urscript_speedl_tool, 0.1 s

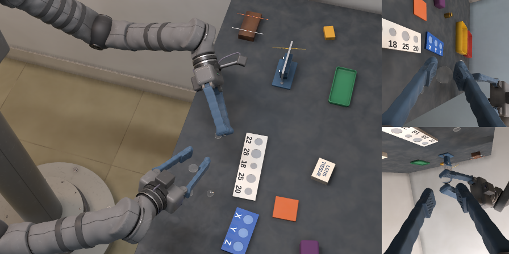R -51 1197 610, 55 37 75, -81 0 59, 35. L 19 1223 706, 24 39 -89, -27 -85 -44, 27. Camera 2169, -5 86 50, 100 5 0

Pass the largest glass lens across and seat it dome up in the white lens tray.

speedl(in_tool([0.068, 0.041, 0.040, 0.03, 0.70, -0.01]), a=5) # right
rq_move(184) # right
speedl(in_tool([-0.015, -0.081, -0.002, 0.53, 0.07, 0.51]), a=5) # left
rq_move(205) # left
